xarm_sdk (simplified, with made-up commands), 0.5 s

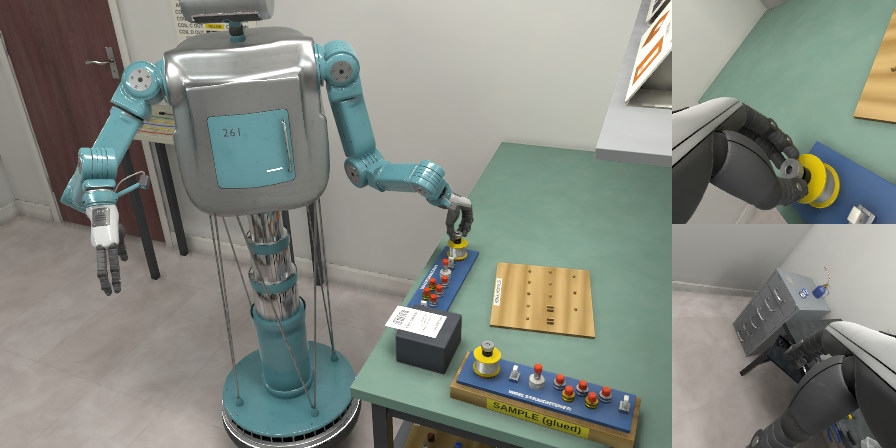R 492 -283 1081, 0 0 -100, 100 0 0, 96, tips 15 -12 123, 21 106 124, 4 106 125. L 223 502 905, 0 0 -100, 59 -81 0, 21, tips 15 -29 125, 24 -64 126, 6 -65 125. Base. Camera 1627 84 1778, -87 6 -49, 11 99 -7
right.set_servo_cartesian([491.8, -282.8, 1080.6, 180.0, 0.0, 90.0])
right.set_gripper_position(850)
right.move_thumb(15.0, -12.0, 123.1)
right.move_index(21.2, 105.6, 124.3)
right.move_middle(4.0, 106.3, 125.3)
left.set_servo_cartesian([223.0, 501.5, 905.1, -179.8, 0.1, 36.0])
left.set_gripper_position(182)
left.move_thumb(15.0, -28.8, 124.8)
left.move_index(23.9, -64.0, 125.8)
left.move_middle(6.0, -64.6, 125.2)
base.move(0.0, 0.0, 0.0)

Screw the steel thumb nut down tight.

right.set_servo_cartesian([491.7, -282.8, 1080.7, 180.0, 0.0, 90.0])
left.set_servo_cartesian([221.8, 501.9, 905.1, -180.1, 0.3, -4.8])
left.set_gripper_position(19)
left.move_thumb(16.3, -42.2, 121.6)
left.move_index(23.4, -57.1, 124.2)
left.move_middle(5.9, -59.3, 123.6)
base.move(0.0, 0.1, 0.0)
